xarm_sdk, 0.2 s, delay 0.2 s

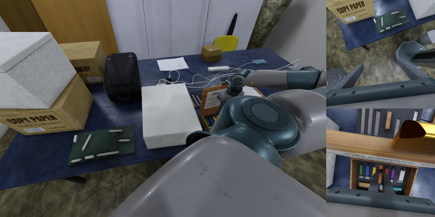R 176 -649 831, 0 0 -100, -49 -87 0, 11. L 373 414 1114, 21 -22 -95, -71 -70 0, 128. Base. Head -45 52. Camera 104 -54 1449, 44 -44 -78, -70 -71 0
right.set_servo_cartesian([175.7, -648.6, 831.2, 180.0, 0.0, -29.1])
right.set_gripper_position(76)
left.set_servo_cartesian([372.5, 413.6, 1113.8, 179.9, -17.5, -45.4])
left.set_gripper_position(850)
base.move(0.0, 0.0, 0.0)
head.move(-44.6, 51.6)

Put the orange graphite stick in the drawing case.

right.set_servo_cartesian([174.3, -650.6, 826.2, 179.9, 0.1, -28.6])
right.set_gripper_position(61)
left.set_servo_cartesian([372.7, 414.0, 1113.5, 179.9, -17.5, -45.4])
base.move(0.1, 0.0, 0.0)
head.move(-44.5, 51.5)
